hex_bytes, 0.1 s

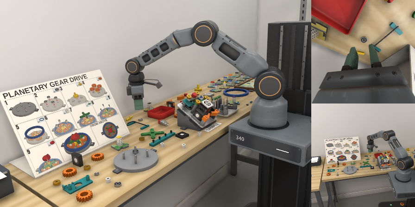R -105 409 1310, 0 100 0, 8 0 -100, 31. Base. Camera 482, -2 29 96, 100 7 0

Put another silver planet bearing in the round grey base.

80580A896800800800AC6800800800
